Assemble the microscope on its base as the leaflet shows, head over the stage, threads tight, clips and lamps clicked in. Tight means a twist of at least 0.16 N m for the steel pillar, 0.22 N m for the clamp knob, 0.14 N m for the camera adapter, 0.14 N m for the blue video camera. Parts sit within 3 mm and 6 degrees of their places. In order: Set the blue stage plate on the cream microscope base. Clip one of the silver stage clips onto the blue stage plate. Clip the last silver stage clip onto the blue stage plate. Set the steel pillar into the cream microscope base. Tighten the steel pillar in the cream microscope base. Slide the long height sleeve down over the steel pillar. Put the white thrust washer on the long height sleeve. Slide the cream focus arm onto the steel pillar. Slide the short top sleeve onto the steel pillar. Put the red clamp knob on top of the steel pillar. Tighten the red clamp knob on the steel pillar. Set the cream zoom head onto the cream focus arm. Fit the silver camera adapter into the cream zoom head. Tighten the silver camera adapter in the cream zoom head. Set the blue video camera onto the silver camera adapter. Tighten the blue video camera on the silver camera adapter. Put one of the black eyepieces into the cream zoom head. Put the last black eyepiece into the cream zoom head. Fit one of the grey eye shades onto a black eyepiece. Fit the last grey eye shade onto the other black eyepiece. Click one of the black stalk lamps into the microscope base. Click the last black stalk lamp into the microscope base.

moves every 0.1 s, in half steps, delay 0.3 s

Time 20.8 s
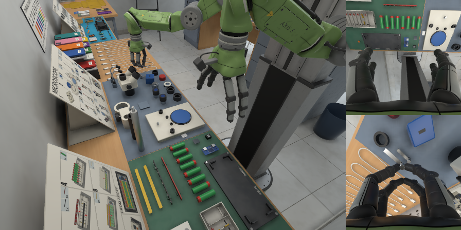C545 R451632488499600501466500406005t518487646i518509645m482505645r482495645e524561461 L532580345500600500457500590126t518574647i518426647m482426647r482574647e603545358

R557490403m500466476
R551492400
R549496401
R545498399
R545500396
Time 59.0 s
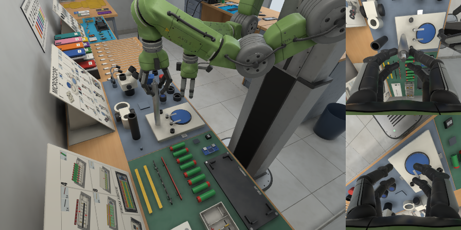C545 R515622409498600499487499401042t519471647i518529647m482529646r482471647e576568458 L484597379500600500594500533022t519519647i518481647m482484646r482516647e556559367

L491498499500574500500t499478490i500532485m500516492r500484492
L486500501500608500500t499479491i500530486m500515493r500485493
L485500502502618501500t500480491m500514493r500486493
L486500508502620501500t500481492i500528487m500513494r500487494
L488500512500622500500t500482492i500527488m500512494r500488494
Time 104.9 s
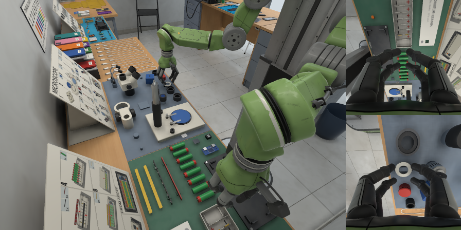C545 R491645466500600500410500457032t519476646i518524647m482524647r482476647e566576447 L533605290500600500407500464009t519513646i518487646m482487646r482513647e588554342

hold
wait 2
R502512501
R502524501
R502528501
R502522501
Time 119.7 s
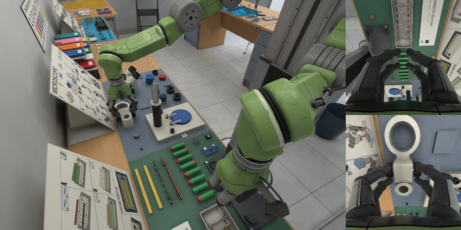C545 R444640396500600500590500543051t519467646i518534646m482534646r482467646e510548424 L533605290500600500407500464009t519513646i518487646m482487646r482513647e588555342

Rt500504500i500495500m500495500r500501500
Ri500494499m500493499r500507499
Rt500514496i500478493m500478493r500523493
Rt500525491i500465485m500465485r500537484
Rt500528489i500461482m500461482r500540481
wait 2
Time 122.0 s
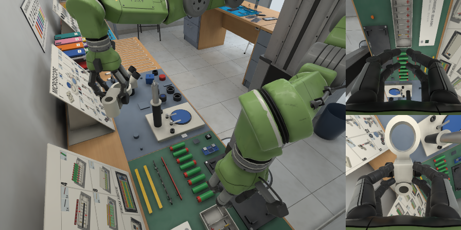C545 R451590365500600501600500492037t519474646i518527646m482527646r482473646e513533412 L533605290500600500407500464009t519513646i518487646m482487646r482513647e589554342

R544464435500540500500
R551468440497538501500
R559474445497538501500
R569478448500538500500
R577482453500538500500
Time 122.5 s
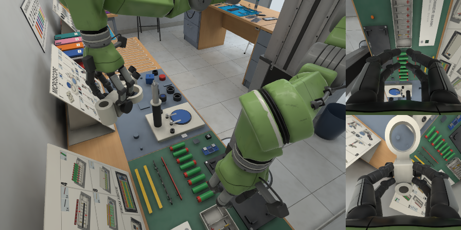C545 R460579345500600501590500457037t519474646i518527646m482527646r482473646e514526400 L533605290500600500407500464009t519513646i518487646m482487646r482513647e589554342

R588482455498540499500
R598486462498540499500
R603486465500538500500
R602484471501534498500
R596482474499532497500
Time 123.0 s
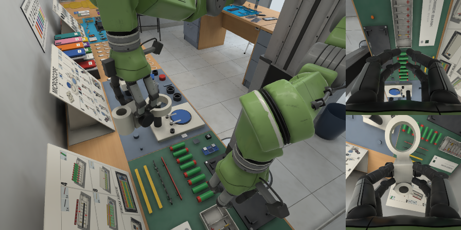C545 R480575331500600500569500428037t519474646i518527646m482527646r482473646e523527394 L533605289500600500407500464009t519513646i518487646m482487646r482513647e589554342

R572484481499526497500
R546486486500518500500
R520490494500510500500
R506494501
hold
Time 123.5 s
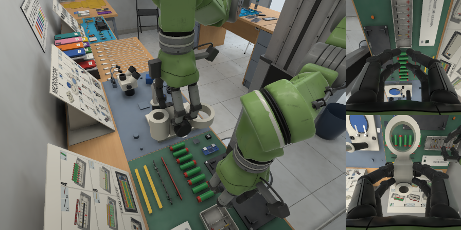C545 R503572323500600500546500411037t519474646i518527646m482527646r482473646e535531391 L533605290500600500407500464009t519513646i518487646m482487646r482513647e589554342

hold
Re500472500
Re500472500
hold
Re498478499
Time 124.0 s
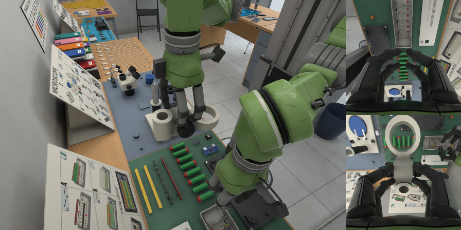C545 R504571323500600500543500410037t519474646i518527646m482527646r482473646e536531390 L533605290500600500407500464009t519513646i518487646m482487646r482513647e589554342

B499497500
B497489500
B494477501
Re499482497 B491465501
Re498482496 B488455501
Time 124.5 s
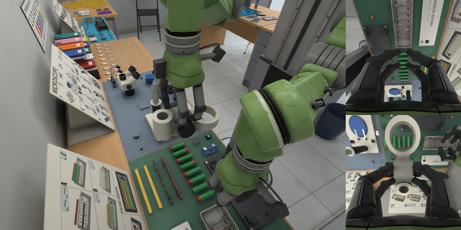C545 R504572323500600500543500410037t519474646i518527646m482527646r482473646e536530391 L533605290500600501407500464009t519513646i518487646m482487646r482513647e589554343

B485446501
Re498480492 B483440501
B483437501
B483437501
Re499480494 B484440501
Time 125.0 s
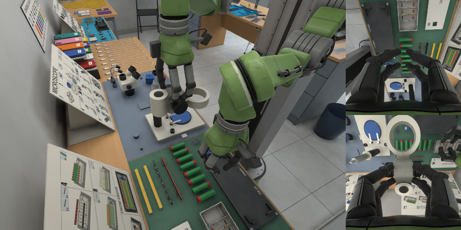C545 R500571346500600500543500410037t519474646i518527646m482527646r482473646e533530411 L529605313500600500407500463009t519513646i518487646m482487646r482513647e585554363

Re499482497 B485445501
Re498482499 B487452501
B490461501
B493472501
Re498482499 B496484500
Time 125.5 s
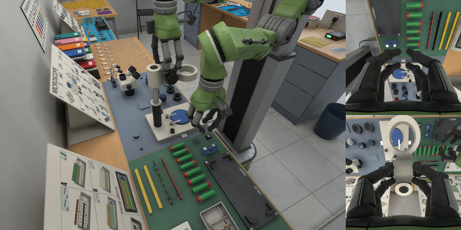C545 R494571378500600500544500410037t519474646i518527646m482527646r482473646e526530443 L523605345500600500407500463009t519513646i518487646m482487646r482513647e579554395

Re498482499
hold
Re500482500
Re500482500
hold
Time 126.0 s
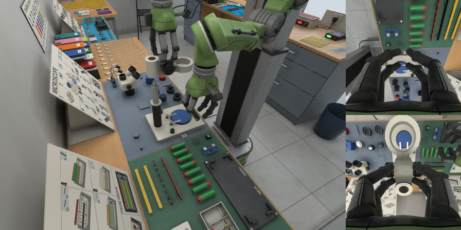C545 R492571389500600500544500410037t519474646i518527646m482527646r482473646e524530456 L521605356500600500407500463009t519513646i518487646m482487646r482513647e577554408

Re498482499
hold
Re498482496
hold
Re499482497
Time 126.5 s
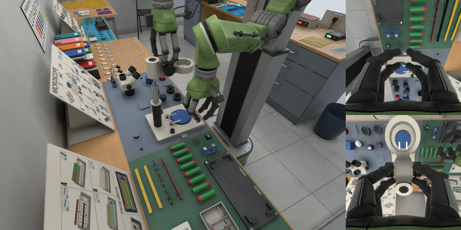C545 R492571388500600500544500410037t519474646i518527646m482527646r482473646e524530456 L522605355500600500407500463009t519513646i518487646m482487646r482513647e577554408

hold
R501494506
hold
R502496508
R502498508500502500500
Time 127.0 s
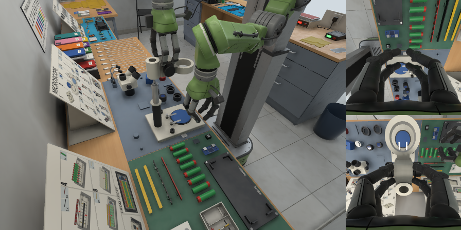C545 R492572387500600500544500410037t519474646i518527646m482527646r482473646e524530455 L522605355500600500407500463009t519513646i518487646m482487646r482513647e577554408

R503502507
R502508504
hold
R501500503
hold
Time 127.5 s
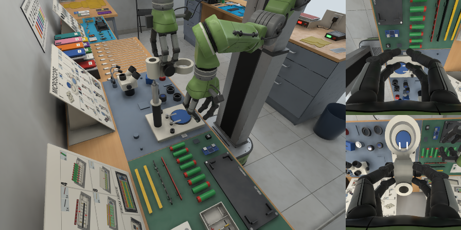C545 R493572389500600500543500410037t519474646i518527646m482527646r482473646e524531456 L522605355500600500407500463009t519513646i518487646m482487646r482513647e577554408

hold
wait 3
R501494506
R502494508
hold
hold
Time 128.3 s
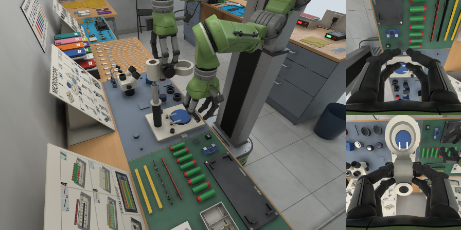C545 R492574388500600500543500410037t519474646i518527646m482527646r482473646e524532456 L522605355500600500407500463009t519513646i518487646m482487646r482513647e577554408

hold
R502506501
R500518500
R500524500
R502524501
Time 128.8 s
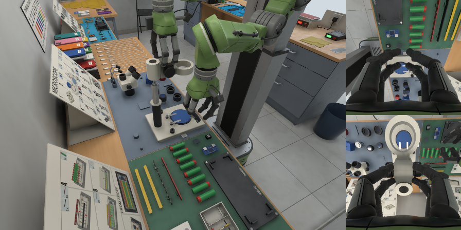C545 R492574389500600500543500410037t519474646i518527646m482527646r482473646e524532457 L522605355500600500407500463009t519513646i518487646m482487646r482513647e577554408

R502520504
R502512504
R501508506
R502506504
Rt499527488
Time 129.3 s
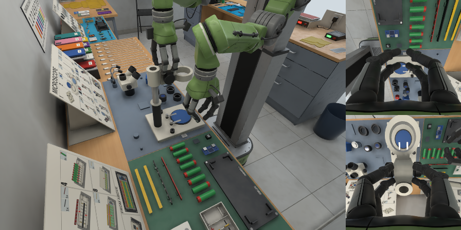C545 R492580388500600500543500410037t519474646i518527646m482527646r482473646e524536457 L522605355500600500407500463009t519513646i518487646m482487646r482513647e577554408

hold
hold
R500516504
R501538503
R502550504
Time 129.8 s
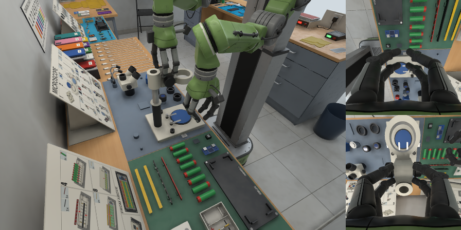C545 R492583388500600500543500410037t518474646i518527646m482527646r482474646e524537457 L522605355500600500407500463009t519513646i518487646m482487646r482513647e577554408

R502552504
R502552504
R502546501
R502530504
R502516504
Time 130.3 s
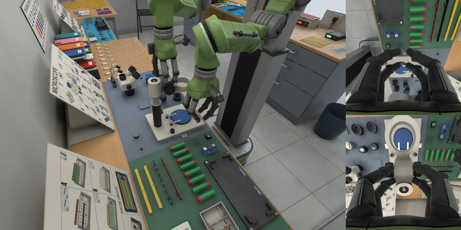C545 R492593388500600500543500410037t518474646i518527646m482527646r482474646e525542458 L522605355500600500407500463009t519513646i518487646m482487646r482513647e577554408

hold
hold
hold
hold
R501500503t500514496i500479494m500479494r500521494
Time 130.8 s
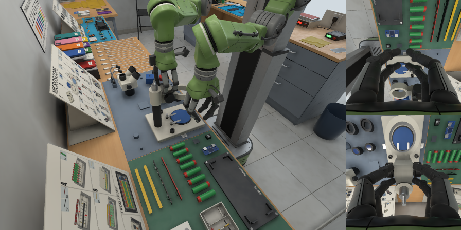C545 R492601388500600500543500410037t518474646i518527646m482527646r482474646e525546458 L522605355500600500407500463009t519513646i518487646m482487646r482513647e577554408

Rt499500500i500499500m500499500r500501500
Rt500499500i500501500m500501500r500499500
Rt500499500i500501500m500501500r500499500
Rt500499500i500501500m500501500r500499500
Rt500498500i500502500m500502500r500498500
Rt500493500i500507500m500507500r500492500
Ri500508500m500508500r500491500
Ri500508500m500508500r500491500
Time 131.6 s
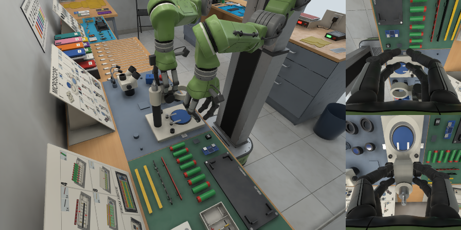C545 R492601388500600500543500410043t518471646i518530646m482529646r482471646e525546458 L522605355500600500407500463009t519513646i518487646m482487646r482513647e577554408

Ri500506500m500506500r500493500
R502488504
R502468504
R501448503t501504500i500496500m500496500r500504500
R501438503
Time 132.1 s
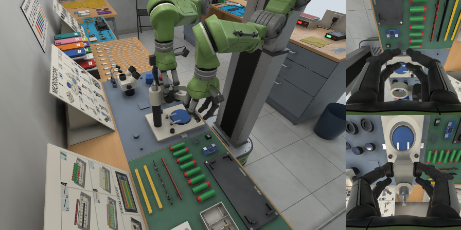C545 R492601388500600500543500410057t518464646i518537646m482537646r482462646e525546458 L522605355500600500407500463009t519513646i518487646m482487646r482513647e577554408

R500438507500502500500i500495500m500495500r500505500
R498440515500506500500i500495500m500495500r500505500
R493448538500512500500r500505500
R486460569501518498500t500510498i500486497m500486497r500514497
R479474595501522498500t500501500i500498500m500498500r500501500
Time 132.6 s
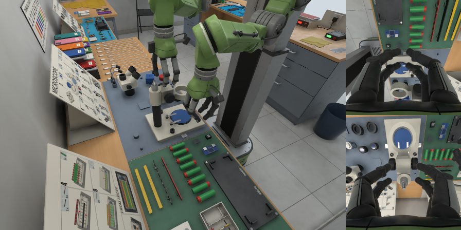C545 R492589389500600500543500410052t519468646i518535646m482535646r482464646e525541458 L522605355500600500407500463009t519513646i518487646m482487646r482513647e577554408

R476486607501522498500r500498501
R474498611503522499500
R474506611503520499500
R474512611503520499500
R475518609503520499500
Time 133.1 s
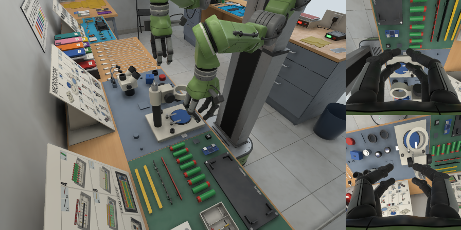C545 R488580407500600498528498404042t519471646i518529646m482529646r482470646e525543471 L522605355500600500407500463009t519513646i518487646m482487646r482513647e577554408

R475522609503518499500
R476526607503518499500
R476530607503518499500
R476536607503518499500
R476540603502518501500
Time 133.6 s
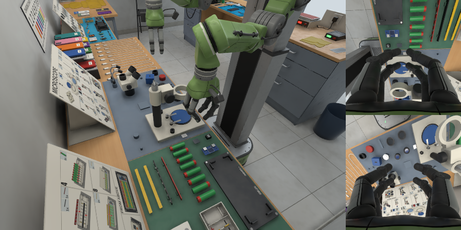C545 R481583435500600498510498401045t519469646i518530646m482531646r482469647e529548490 L522605355500600500407500463009t519513646i518487646m482487646r482513647e577554408

R477546601502518501500
R478550599503518499500
R478554597503516499500
R478560592502516501500
R481566587502516501500
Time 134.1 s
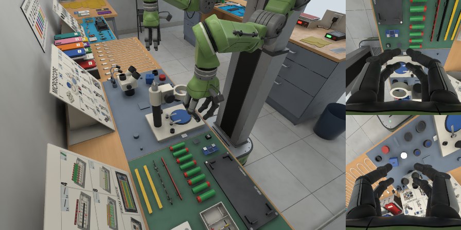C545 R475593462500600498494498400045t519469646i518530646m482531646r482469647e535556503 L522605355500600500407500463009t519513646i518487646m482487646r482513647e577554408

R483572581502516501500
R484580575502516501500
R486586564502514501500
R491594553502514501500
R492596540501512503500
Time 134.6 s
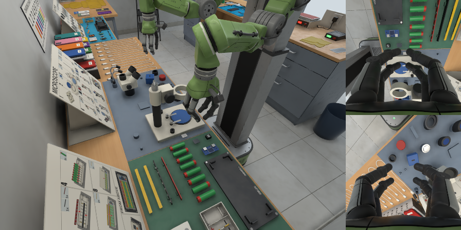C545 R469610485501600499479499402045t519469646i518530646m482531646r482469647e540565510 L522605355500600500407500463009t519513646i518487646m482487646r482513647e577554408

R496592526501510503500
R499578513501506503500
R501554503
R500532500499502502500
R503516499
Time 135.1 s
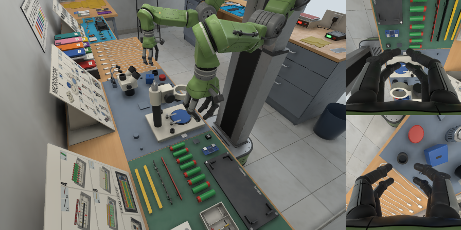C545 R466634498501600499468500405045t519469646i518530646m482531646r482469647e542572512 L522605355500600500407500463009t519513646i518487646m482487646r482513647e577554408

hold
hold
hold
hold
hold
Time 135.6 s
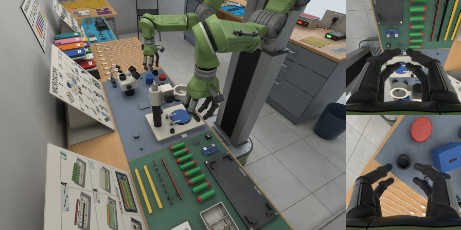C545 R466643498501600499466499406045t519469646i518531646m482531646r482469647e542573512 L522605355500600500407500463009t519513646i518487646m482487646r482513647e577554408

hold
R501500498
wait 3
R503514499502498501500
R503530499
R503534499
R502528501
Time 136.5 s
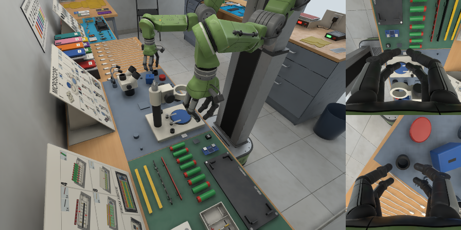C545 R466643498500600499466499406045t519469646i518531646m482531646r482469647e542573512 L522605355500600500407500463009t519513646i518487646m482487646r482513647e577554408

R502514501
R502504501
hold
Rt500502500i500498500m500498500r500503500
Rt500504500i500496500m500496500r500505500
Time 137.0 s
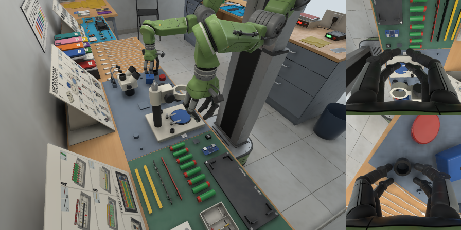C545 R466650498500600500467500406045t519469646i518531646m482531646r482469647e541574511 L522605355500600500407500463009t519513646i518487646m482487646r482513647e577554408

Ri500496500m500496500r500505500
Rt500504500i500496500m500496500r500505500
Rt500504500i500496500m500496500r500505500
Ri500496500m500496500r500505500
Rt500504500i500496500m500496500r500505500
Rt500499500i500501500m500496500r500505500
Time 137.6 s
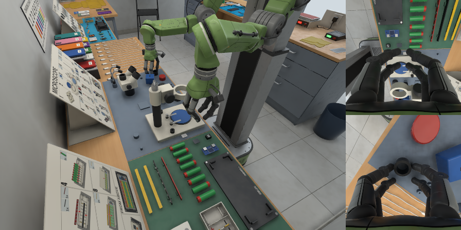C545 R466650498500600500467500406036t519474646i518526646m482526646r482475647e541574511 L522605355500600500407500463009t519513646i518487646m482487646r482513647e577554408

Ri500501500m500496500r500505500
Rm500496500r500505500
Rm500496500r500505500
Rm500496500r500505500
Rt500499500m500496500r500505500
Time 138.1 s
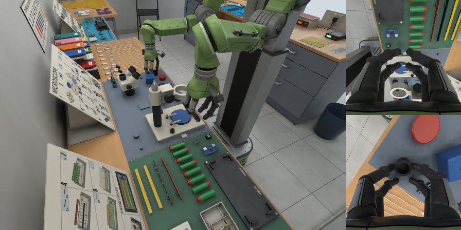C545 R466650498500600500467500406035t519475646i518525647m482520646r482482647e541574511 L522605355500600500407500463009t519513646i518487646m482487646r482513647e577554408

Rm500496500r500505500
Rm500496500r500505500
Rm500496500r500505500
Rm500496500r500505500
Rm500496500r500505500
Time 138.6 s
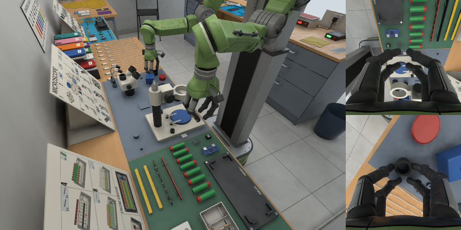C545 R466650498500600500467500406036t519474646i518525647m482514646r482489647e541574511 L522605355500600500407500463009t519513646i518487646m482487646r482513647e577554408

Rm500496500r500503500
Rm500496500
Rm500495500
Rt500502500i500496499m500496498r500505498
Rt500509498i500486496m500487494r500515493
Rt500504500i500496500m500496499r500501499
Ri500496499m500494498r500506497
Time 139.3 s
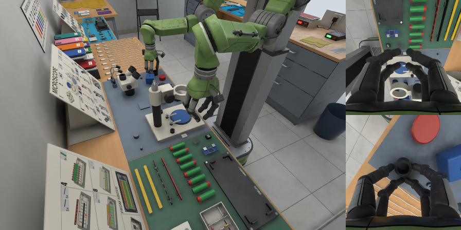C545 R466650498500600500467500406036t519474646i518525647m482508647r482495647e541574511 L522605355500600500407500463009t519513646i518487646m482487646r482513647e577554408

Rt500509497i500487496m500485493r500515492
Rt500515494i500477491m500477487r500525486
Rt500516494i500476491m500476486r500525485
Rt500516494m500475486r500525485
Ri500476491
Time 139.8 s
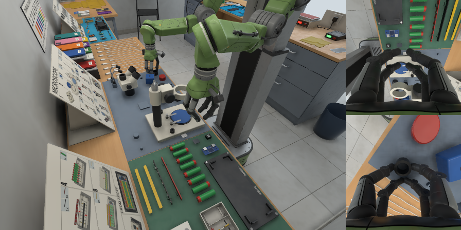C545 R466650498500600500467500406031t519476646i518523646m482507647r482495647e541574511 L522605355500600500407500463009t519513646i518487646m482487646r482513647e577554408

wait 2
R502480501
R502458501
R502432497500498500500
R504414490500494500500
R505400477500490500500
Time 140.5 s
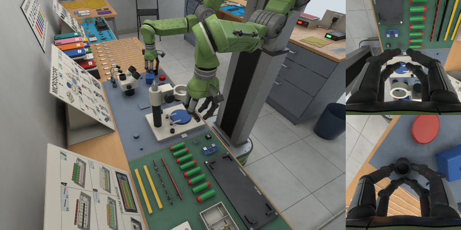C545 R466648498500600500467500406029t519477646i518522646m482506646r482496646e541574511 L522605355500600500407500463009t519513646i518487646m482487646r482513647e577554408

R505396465501490498500
R505398454501488498500
R507402443499488497500
R509408433499486497500
R510414426499484497500
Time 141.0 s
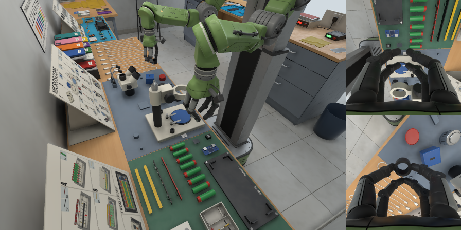C545 R467626494499600500472500404029t519477646i518522646m482506646r482496646e542571511 L522605355500600500407500463009t519513646i518487646m482487646r482513647e577554408

R512422420500484500500
R512428413500484500500
R513434407499484497500
R512438404499484497500
R511444403498484499500
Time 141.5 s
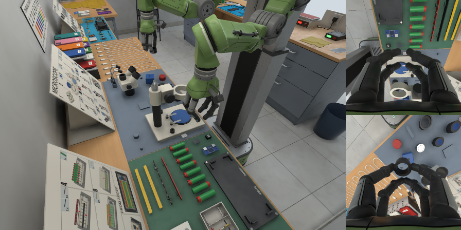C545 R469602476499600500485500401029t519477646i518522646m482506646r482496646e536563506 L522605355500600500407500463009t519513646i518487646m482487646r482513647e577554408

R512450401497484501500
R514454398498484499500
R515458396498482499500
R515462396497482501500
R515468396497482501500
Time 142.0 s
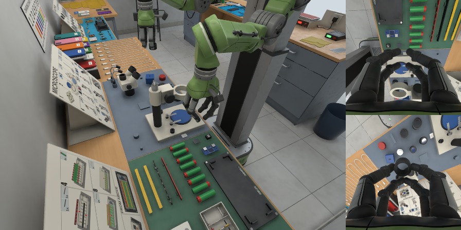C545 R471587450500600501500501400029t519477646i518522646m482506646r482496646e528552495 L522605355500600500407500463009t519513646i518487646m482487646r482513647e577554408

R514472394497482501500
R513476392497482501500
R513482392497482501500
R513486392497482501500
R514494391497480501500
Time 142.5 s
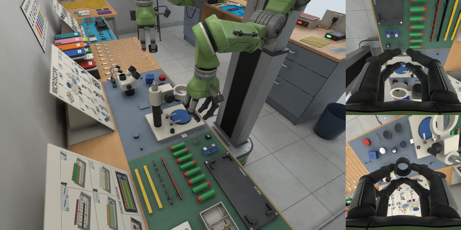C545 R475578422500600501516501401029t519477646i518522646m482506646r482496646e521543477 L522605355500600500407500463009t519513646i518487646m482487646r482513647e577554408

R514504394497478501500
R512520409497478501500
R508530430496480502500
R504534460494486501500
R501534487
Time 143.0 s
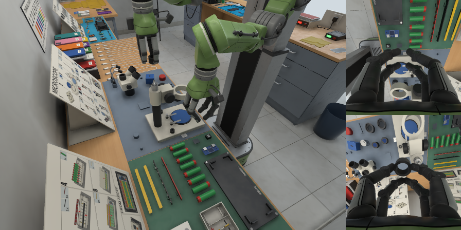C545 R478576392501600502533501406029t519477646i518522646m482506646r482496646e516535455 L522605355500600500407500463009t519513646i518487646m482487646r482513647e577554408

R499522502
R499510506
hold
hold
hold
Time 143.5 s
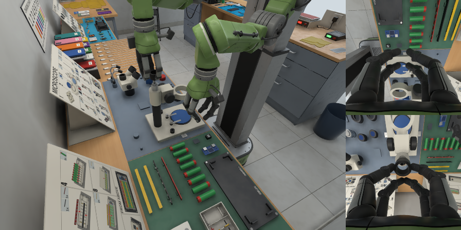C545 R480584381500600501543501410029t519477646i518522646m482506646r482496646e516533448 L522605355500600500407500463009t519513646i518487646m482487646r482513647e577554408

hold
hold
R500498507
hold
hold
